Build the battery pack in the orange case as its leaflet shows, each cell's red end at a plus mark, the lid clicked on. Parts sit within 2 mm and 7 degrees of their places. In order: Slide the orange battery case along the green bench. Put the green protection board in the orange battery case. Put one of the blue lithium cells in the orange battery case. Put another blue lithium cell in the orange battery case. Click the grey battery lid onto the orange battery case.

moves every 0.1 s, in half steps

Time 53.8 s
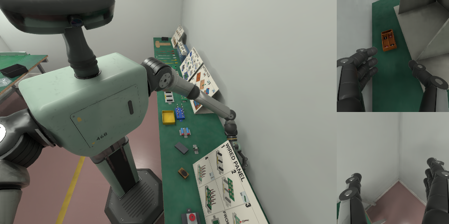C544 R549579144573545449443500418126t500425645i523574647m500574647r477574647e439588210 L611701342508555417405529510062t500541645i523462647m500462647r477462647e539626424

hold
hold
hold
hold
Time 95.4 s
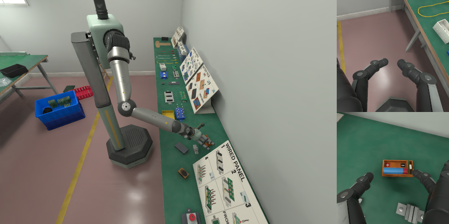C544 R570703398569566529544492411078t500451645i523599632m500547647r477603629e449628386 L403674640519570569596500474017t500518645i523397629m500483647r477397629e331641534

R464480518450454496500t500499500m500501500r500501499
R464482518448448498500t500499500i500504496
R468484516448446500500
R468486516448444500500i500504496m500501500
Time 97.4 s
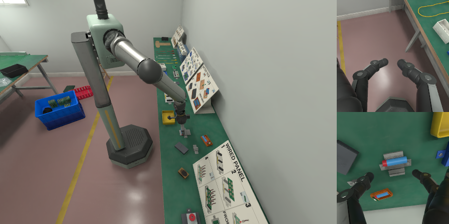C544 R535700415519598502497498600078t500452645i523603629m500547647r477603629e485571381 L403674640518570569596500474017t500518645i523397629m500483647r477397629e331641534

R485500506496484503500
hold
R498498502
hold
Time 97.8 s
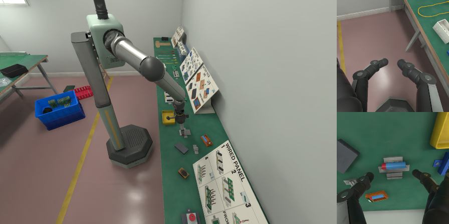C544 R533701415517599502489500599078t500452645i523603629m500547647r477603629e487570383 L403674640519570569596500474017t500518645i523397629m500483647r477397629e331641534

hold
hold
R498496498
R501494490
R504492482498502498500
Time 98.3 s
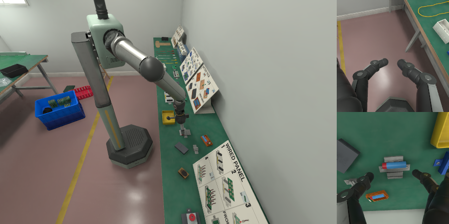C544 R533701415517599502490500599078t500452645i523603629m500547647r477603629e486570382 L403674640518570569596500474017t500518645i523397629m500483647r477397629e331641534

R505492476497504496500e474518481
R503492474495506495500e467528476
R501494478e463538475
R498500486498502500500e460540479
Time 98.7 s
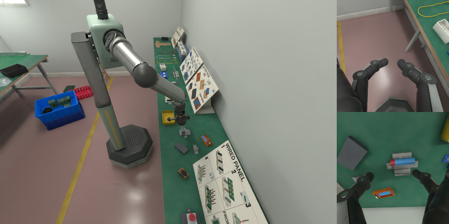C544 R535699409520598498493503600078t500452645i523603629m500547647r477603629e479576377 L403674640519570569596500474017t500518645i523397629m500483647r477397629e331641534

R497504496e462550483
R495508509500500500500e469556490
R495510522502498502500e474556495
R495512526504496502500e480558502
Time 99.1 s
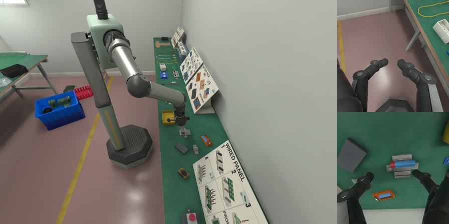C544 R534701410519598499493503600078t500452645i523603629m500547647r477603629e472587374 L403674640519570569596500474017t500518645i523397629m500483647r477397629e331641534

R496510530504496502500
R495508528502496502500
R497504522
R499502512502498500500
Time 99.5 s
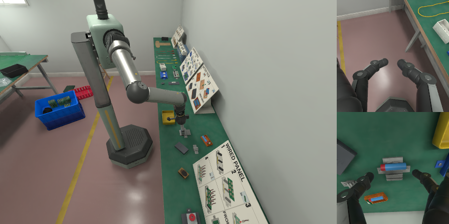C544 R534704416517598501490501599078t500452645i523603629m500547647r477603629e470595376 L403674640519570569596500474017t500518645i523397629m500483647r477397629e331641534

hold
hold
R498512500
R500528498
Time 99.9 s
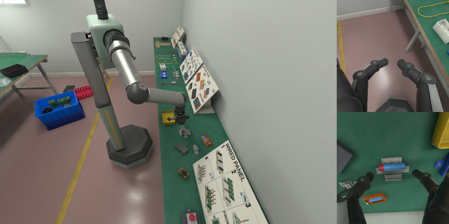C544 R534705416517598502489500599078t500452645i523603629m500547647r477603629e470597376 L403674640519570569596500474017t500518645i523397629m500483647r477397629e331641534

R500530498
R502524500
R500520500
R500518502
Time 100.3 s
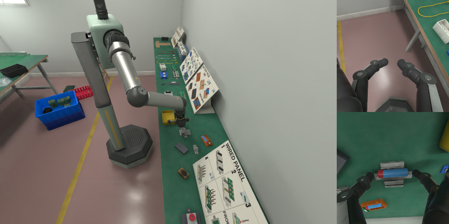C544 R535710415517598502489500599078t500452645i523603629m500547647r477603629e469603378 L403674640519570569596500474017t500518645i523397629m500483647r477397629e331641534

hold
R498502500
R498498500
Rt500503500m500497500
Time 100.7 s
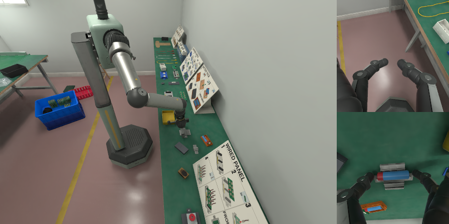C544 R535713415517598502489500599078t500452645i523603629m500547647r477603629e468604378 L403674640519570569596500474017t500518645i523397629m500483647r477397629e331641534

Rt500506500m500493500
Rt500510500m500490500
Rt500510500m500489500
Rt500504500m500495500
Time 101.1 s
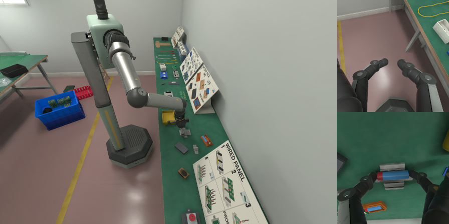C544 R535712415517598502489500599062t500459645i523603629m500539647r477603629e468604378 L403674640519570569596500474017t500518645i523397629m500483647r477397629e331641534

Rt500501500
Rt500505500i500497502m500491499r500497503
Rt500509499i500494505m500485497r500494505
Rt500511499i500494505m500483497r500494505
Rt500513498i500494505m500482497r500494505
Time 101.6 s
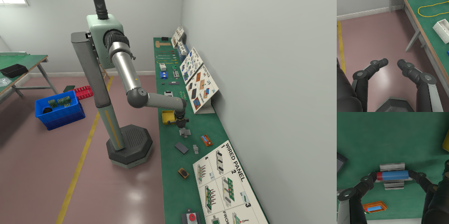C544 R535712415517598502489500599060t500459645i523597634m500537646r477598633e468604378 L403674640519570569596500474017t500518645i523397629m500483647r477397629e331641534

Ri500494505r500494505
Ri500493505r500494505
Ri500493504r500493505
Ri500494504
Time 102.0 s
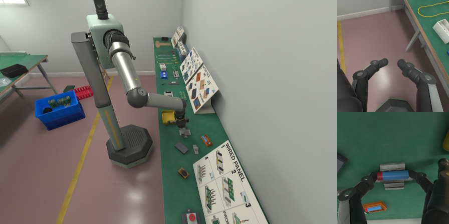C544 R535712415517598502490500599060t500460645i523589640m500537647r477590639e468604378 L403674640519570569596500474017t500518645i523397629m500483647r477397629e331641534

Ri500493504
R498488500i500493504r500498501
R500474498i500496502r500498501
R509464495502512498500i500497502r500498501
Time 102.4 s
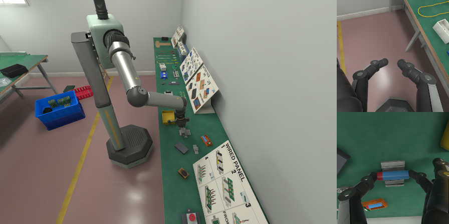C544 R535709415518598502491500600060t500460645i523583643m500537647r477587641e469602377 L403674640519570569596500474017t500518645i523397629m500483647r477397629e331641534

R517462490509534493500i500497501r500497502
R522466483515552490500e484476484
R524474481520564486500e472492484
R526482481524570485500i500498501e461510487
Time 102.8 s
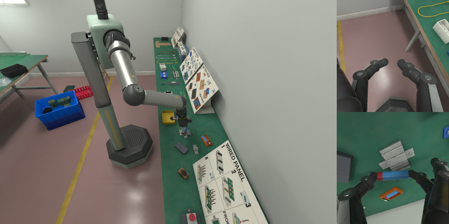C544 R541703411527596505531486594060t500460645i523579644m500537647r477585643e466598374 L403674640519570569596500474017t500518645i523397629m500483647r477397629e331641534

R526486483526570487500e455528492
R524488483530570487500r500501499
R524490485532568488500
R522494485534568488500
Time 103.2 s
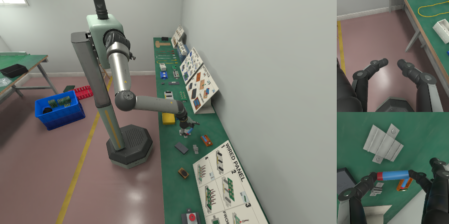C544 R547701408539591510570463561060t500460645i523578645m500537647r477585642e455606374 L403674640519570569596500474017t500518645i523397629m500483647r477397629e331641534

R522496485536568488500r500498501
R522498485537566490500
R522498485541562491500
R524500487543560491500r500497501
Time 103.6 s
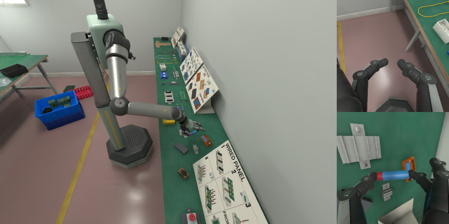C544 R553701404551584515585447507060t500460645i523578645m500537647r477583643e445618378 L403674640519570569596500474017t500518645i523397629m500483647r477397629e331641534

R522502487543560493500
R524502485547562494500
R524504485549560494500r500497501e484548536
R526506485551556496500
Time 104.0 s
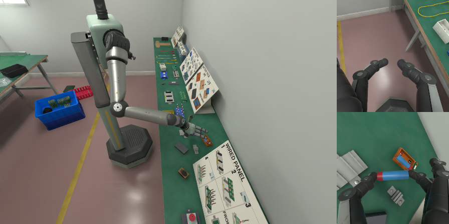C544 R558701401561577518576450457060t500460645i523578645m500537647r477580644e440629385 L403674640519570569596500474017t500518645i523397629m500483647r477397629e331641534

R528506483553554496500
R528508483553552496500
R528510483553550496500
R526508485543538497500
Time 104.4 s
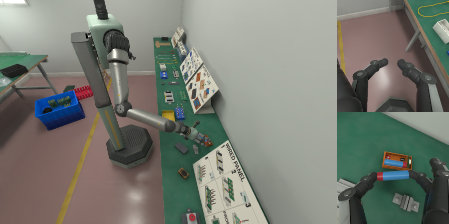C544 R565704396571567522546479414059t500460645i523578645m500538647r477578645e441639395 L403674640519570569596500474017t500518645i523397629m500483647r477397629e331641534

R524506487532528500500
R515502490518516500500
R504502498508508499500
hold
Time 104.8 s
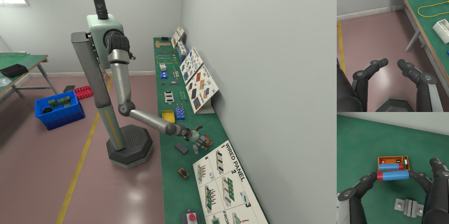C544 R568705395574564523537491407059t500460645i523578645m500538647r477578645e445641399 L403674640519570569596500474017t500518645i523397629m500483647r477397629e331641534

R498496502
hold
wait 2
R500496500
hold
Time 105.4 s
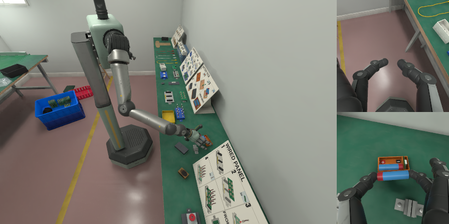C544 R568705395574564522537490408059t500460645i523578645m500538647r477578645e445641399 L403674640519570569596500474017t500518645i523397629m500483647r477397629e331641534

hold
hold
R513500508
R530504516
R544506521
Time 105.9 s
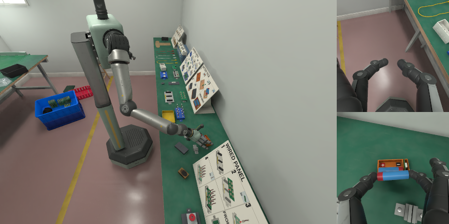C544 R572705396574564523537490408059t500460645i523578645m500538647r477578645e448641400 L403674640519570569596500474017t500518645i523397629m500483647r477397629e331641534

R546510522
R538512519
R525512513
R509514507
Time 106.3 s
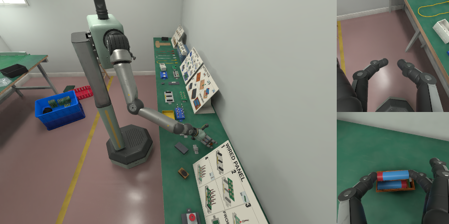C544 R580708399574564523537490408059t500460645i523578645m500538647r477578645e457641403 L403674640518570569596500474017t500518645i523397629m500483647r477397629e331641534

R501514506
R497510506
R497502506
hold
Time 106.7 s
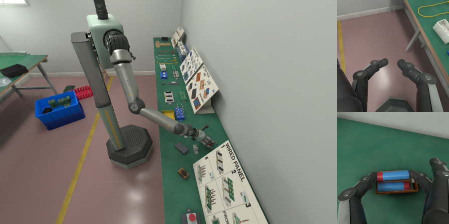C544 R581711400574564522537490408059t500460645i523578645m500538647r477578645e458641404 L403674640519570569596500474017t500518645i523397629m500483647r477397629e331641534

R496498502502500500500t500508499m500486498
Rt500503500m500495500
R498498500t500499500m500501500
hold
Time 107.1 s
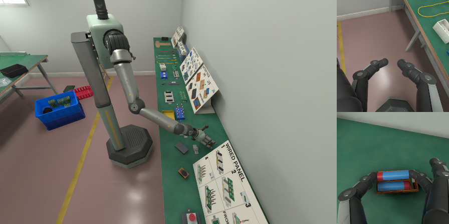C544 R580711400574564523537491407061t500460645i523578645m500538647r477578645e458641404 L403674640519570569596500474017t500518645i523397629m500483647r477397629e331641534

Rt500499500
Rt500499500m500501500
Rt500497501m500503500
Rt500488501i500508496m500509500r500508496
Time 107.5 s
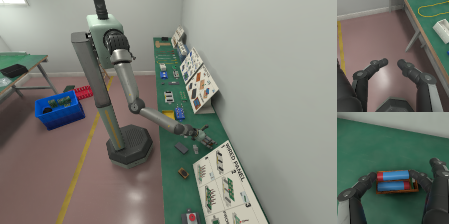C544 R580711400574564523537491407064t500458645i523578645m500540647r477578645e458641404 L403674640519570569596500474017t500518645i523397629m500483647r477397629e331641534

Rt500483501i500514492m500516500r500516491
Rt500486500i500517489m500518499r500516490
Rt500491499i500513491m500508499r500515490
Ri500511492m500501500
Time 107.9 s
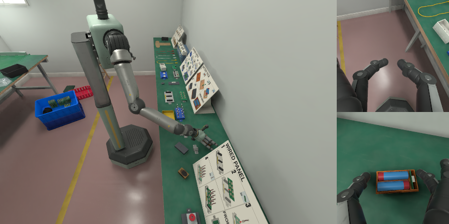C544 R580711400574564523537491407096t500443646i523594636m500557646r477596635e458641404 L403674640519570569596500474017t500518645i523397629m500483647r477397629e331641534

Rt500499499r500506495
Rt500501499i500505496m500498500r500503497
Rt500502499
Rt500502500i500502498m500499500r500504496
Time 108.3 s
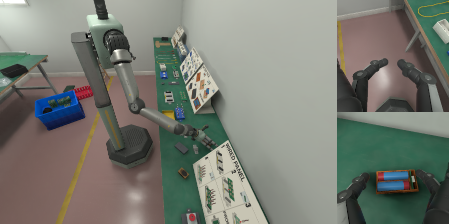C544 R580711400574564523537491407093t500443645i523602630m500554646r477599632e458641404 L403674640519570569596500474017t500518645i523397629m500483647r477397629e331641534

Rt500502500r500504496
hold
hold
R498498502
hold
R498498504
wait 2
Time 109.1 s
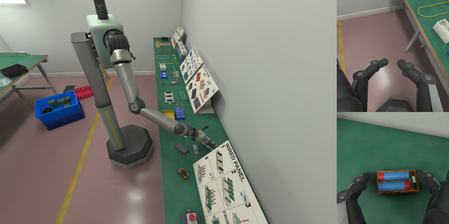C544 R580711401574564523537491407092t500444645i523602629m500554647r477599632e458641404 L403674640519570569596500474017t500518645i523397629m500483647r477397629e331641534

hold
R492480499t500496500m500504500
R482464496500498502500t500495500m500505500
R451464486497494508500m500505500
R421472474494488513500
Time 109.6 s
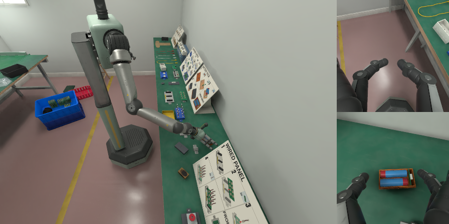C544 R576706399572566524539491408100t500440645i523602629m500558647r477599632e453641401 L403674640518570569596500474017t500518645i523397629m500483647r477397629e331641534

R396480463491480521500
R386488456491474525500
R383492450488470529500e470440432
R390494446490468529500
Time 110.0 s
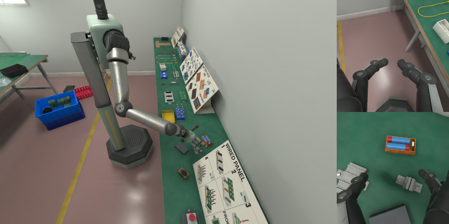C544 R552704390554579529555493417102t500439645i523602629m500559647r477599632e443632388 L403674640519570569596500474017t500518645i523397629m500483647r477397629e331641534

R394492445493470527500
R404494448495476524500
R424494459496482516500
R447494471499490510500
